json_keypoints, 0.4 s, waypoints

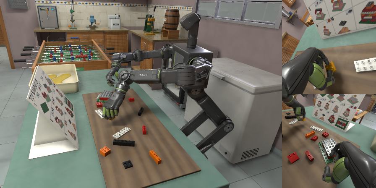R 517 -23 64, -27 44 -86, 83 56 2, 19, tips 17 23 106, 17 71 108, 6 44 75, -10 40 66, -22 39 59. L 572 355 48, 0 -1 -100, -71 -71 1, 8, tips 17 -30 106, 18 -62 107, 6 -44 66, -10 -42 59, -21 -40 53. Base. Camera 606 1222 581, -19 -89 -42, -98 19 4
{"right": {"points": [549.9, -75.2, 166.7, 500.7, -33.4, 63.7, 533.2, -11.8, 64.4], "thumb": [17.2, 23.2, 106.3], "index": [16.8, 70.9, 107.9], "middle": [6.2, 43.5, 74.6], "ring": [-9.8, 39.9, 66.3], "little": [-21.6, 39.0, 59.3]}, "left": {"points": [571.8, 355.9, 168.2, 561.7, 344.9, 48.3, 581.6, 364.8, 48.1], "thumb": [17.0, -29.9, 106.4], "index": [17.9, -61.8, 107.4], "middle": [6.2, -44.2, 65.8], "ring": [-9.8, -42.0, 58.9], "little": [-21.2, -40.2, 53.4]}, "base": [0.0, 0.0, 0.000]}

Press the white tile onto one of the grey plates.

{"right": {"points": [602.9, -13.5, 178.3, 570.6, -13.1, 61.1, 592.2, 19.9, 61.9], "index": [16.5, 70.4, 107.4], "middle": [6.2, 43.5, 74.0], "ring": [-9.8, 40.0, 66.6], "little": [-21.4, 39.1, 59.1]}, "left": {"points": [571.1, 356.4, 168.7, 561.9, 346.1, 48.7, 580.3, 364.4, 48.6], "thumb": [16.9, -30.7, 105.6], "index": [18.4, -58.7, 105.9], "middle": [6.2, -44.3, 65.3], "ring": [-10.0, -42.1, 58.3], "little": [-20.8, -40.6, 53.1]}, "base": [-0.1, 0.2, 0.000]}
